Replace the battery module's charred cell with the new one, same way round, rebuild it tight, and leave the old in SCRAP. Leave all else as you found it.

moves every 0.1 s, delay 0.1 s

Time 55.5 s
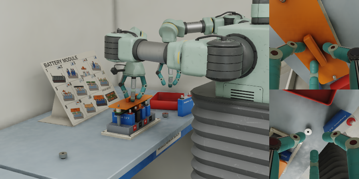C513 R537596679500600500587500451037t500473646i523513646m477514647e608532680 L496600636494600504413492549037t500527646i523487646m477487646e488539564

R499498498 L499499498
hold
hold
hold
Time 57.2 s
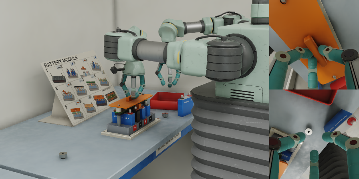C513 R536596679500600500587500451037t500473646i523513646m477514647e607532680 L496596636494600504413493549009t500517646i507492643m493492643e488537564

L484473488500498501500
L470483478500495500500
L458494471500491500500
L449506465500489500500
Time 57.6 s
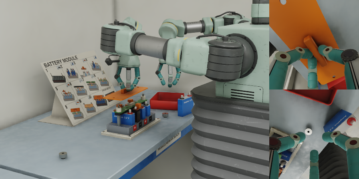C513 R537596679500600500587500451037t500473646i523513646m477514647e607532680 L487590630493600503411492545009t500517646i506492643m493492643e483532557

L447513464500488500500
L448519465500488500500
L450523466500488500500
L452527467500488501500
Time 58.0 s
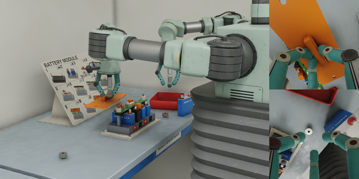C513 R536596679500600500587500451037t500473646i523513646m477514647e607532680 L467596618493600502405493531009t500517646i506492643m493492643e476536546

L454531468500488501500
L457537470500488500500
L461542473500489500500
L469544479500492500500e500534493
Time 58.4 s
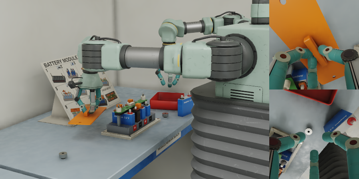C513 R536596679500600500587500451037t500473646i523513646m477514647e607532680 L451610608493600501402493516009t500517646i506492643m493492643e473545538

L479541485500495501500
L490533491
L497525496
L500519498
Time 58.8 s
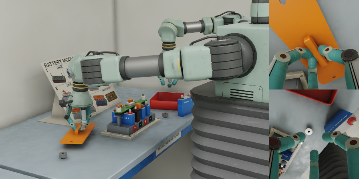C513 R536596679500600500587500451037t500473646i523513646m477514647e607532680 L445623604492600500401492512009t500517646i506492643m493492643e473554537

L501515499
L501509499
hold
L501499499
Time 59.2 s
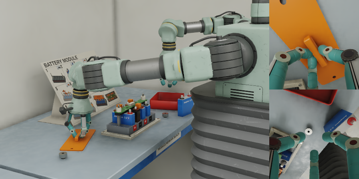C513 R536596679500600500587500451037t500473646i523513646m477514647e607532680 L445628604492600501401492512009t500517646i506492643m494492643e473557537

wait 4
L502499499
hold
hold
R490496491t500502499i498499499m503498499 Lt500493497i495505497m505505497
R479494483t500505498i493496497m507496497 Lt500499500i499500500m501500500
R464492472t500501500i498499500m502498499 Lt500501500i501499500m499499500
